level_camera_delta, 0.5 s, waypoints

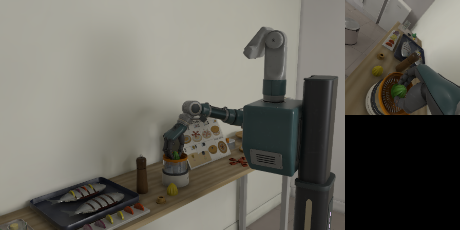R 1 478 1406, -2 100 2, -81 -1 -59, 26, tips 16 24 124, 23 65 125, 6 65 125, -10 43 56, -22 42 51. Base. Camera 608, 0 21 98, 100 2 0

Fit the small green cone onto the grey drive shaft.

R501506501500472500485t500514497i499494498m500494499r500500500l500500500 B500500500
